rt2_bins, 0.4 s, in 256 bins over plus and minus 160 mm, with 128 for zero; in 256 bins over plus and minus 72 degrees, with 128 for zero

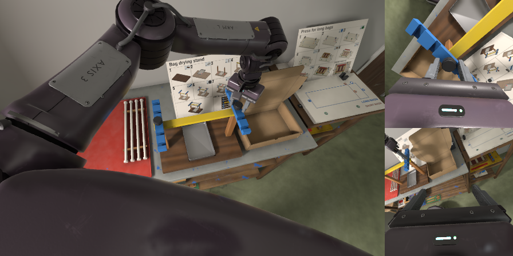R 320 -525 404, 65 42 -64, 33 -91 -26, 110. L 557 -30 268, 0 0 -100, 33 94 0, 43. Base. Head 17 60. Camera 118 16 806, 47 15 -87, 30 -96 0

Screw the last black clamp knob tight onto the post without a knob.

0 128 128 128 128 128 128 0 128 128 128 128 128 129 197 128 128 128 128 128
